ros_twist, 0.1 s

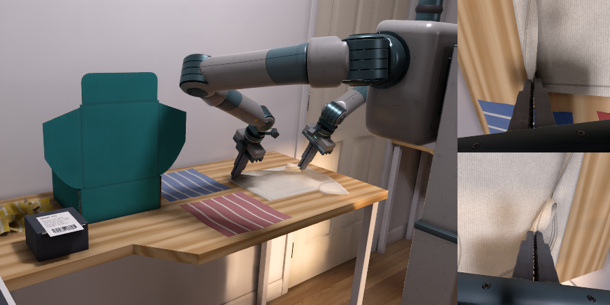R 529 -164 43, 46 -4 -89, 88 -8 47, 3. L 622 103 31, 46 -4 -89, -88 7 -46, 4. Base. Camera -497 1156 547, 71 -65 -27, -66 -75 6

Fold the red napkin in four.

right_twist: {linear: {x: -0.006, y: 0.000, z: -0.023}, angular: {x: -0.03, y: -0.05, z: 0.00}}
right_gripper: {position: 0.000}
left_twist: {linear: {x: -0.001, y: 0.000, z: 0.000}, angular: {x: 0.00, y: -0.08, z: -0.01}}
left_gripper: {position: 0.000}
cmd_vel: {linear: {x: 0.000, y: 0.000}, angular: {z: 0.00}}
